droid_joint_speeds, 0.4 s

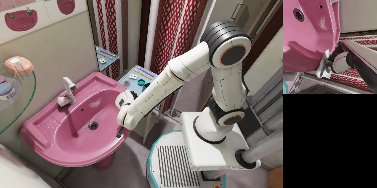R joints -5 22 126 134 -72 -73, 455 -167 826, -49 -46 -74, 68 -73 0, 0, tips 20 54 177, 26 73 179, 5 69 176, -18 69 173, -39 72 155. Torso joints 460. Base. Camera 478 379 1572, -8 -65 -75, -100 4 7

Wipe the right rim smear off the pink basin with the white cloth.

[0.07, -0.03, 0.11, -0.12, 0.08, 0.04, 1.00, 0.000, 0.000, 0.000, 0.000, 0.000, 0.000, 0.000, 0.000, 0.000, 0.000, 0.000, 0.000, 0.000, 0.000, 0.000, 0.000, 0.000, 0.000, 0.000]
